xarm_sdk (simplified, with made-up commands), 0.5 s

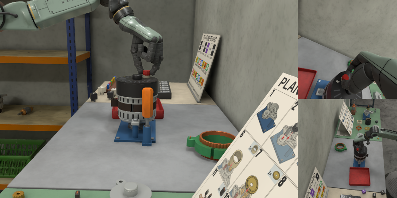R 640 -170 196, 0 0 -100, 67 -74 0, 8, tips 20 37 148, 22 74 149, 8 52 78, -13 49 70. Base. Camera 237 -950 323, 45 86 -25, 89 -46 2
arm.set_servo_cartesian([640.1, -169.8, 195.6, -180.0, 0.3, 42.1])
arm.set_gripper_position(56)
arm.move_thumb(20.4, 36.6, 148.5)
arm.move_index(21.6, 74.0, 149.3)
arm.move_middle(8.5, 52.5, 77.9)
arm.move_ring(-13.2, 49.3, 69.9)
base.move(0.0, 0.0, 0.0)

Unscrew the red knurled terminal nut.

arm.set_servo_cartesian([639.0, -170.7, 195.9, -179.9, -0.2, 67.0])
arm.set_gripper_position(76)
arm.move_thumb(20.4, 34.6, 148.9)
arm.move_index(21.3, 76.6, 149.9)
arm.move_middle(8.5, 52.5, 78.9)
arm.move_ring(-13.2, 49.3, 70.9)
